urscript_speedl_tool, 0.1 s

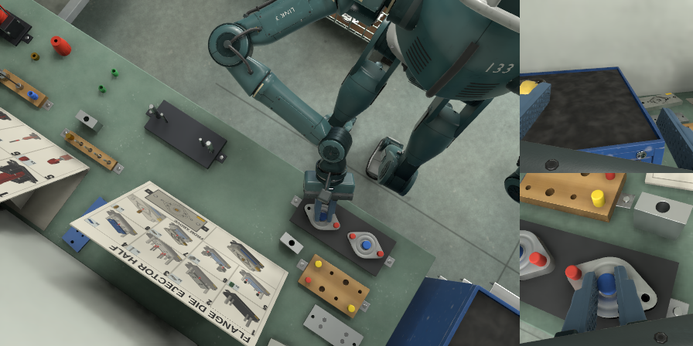R 150 1058 90, -4 75 -66, -100 0 6, 18. L 599 785 -61, -65 7 -75, -72 25 65, 110. Base. Camera 1902, 0 98 18, 100 0 0

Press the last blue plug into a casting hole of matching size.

speedl(in_tool([0.000, 0.000, 0.000, 0.00, 0.00, 0.00]), a=5) # right
rq_move(255) # right
speedl(in_tool([0.000, 0.000, 0.000, 0.00, 0.00, 0.00]), a=5) # left
rq_move(0) # left
set_base([0.000, 0.000, 0.00])
